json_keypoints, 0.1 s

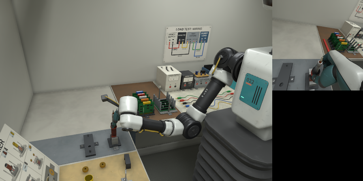R 477 -358 120, 34 -19 -92, -50 -87 0, 11, tips 14 28 124, 16 64 125, 7 45 63, -10 42 56, -22 41 51. Base. Camera 679 420 705, -33 -83 -45, -93 36 3
{"arm": {"points": [436.6, -335.0, 231.0, 484.8, -344.5, 120.4, 469.3, -371.7, 120.4], "thumb": [14.1, 28.4, 124.1], "index": [15.8, 64.4, 125.5], "middle": [6.6, 44.8, 63.2], "ring": [-10.3, 42.2, 56.1], "little": [-21.7, 41.4, 51.4]}, "base": [0.0, 0.0, 0.000]}

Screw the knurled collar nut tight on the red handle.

{"arm": {"points": [435.1, -338.4, 231.1, 481.4, -349.5, 120.5, 472.7, -367.5, 120.5], "thumb": [15.2, 29.2, 123.6], "index": [15.8, 63.4, 125.0], "middle": [6.6, 44.9, 63.2], "ring": [-10.1, 42.1, 56.4], "little": [-21.2, 41.2, 51.9]}}
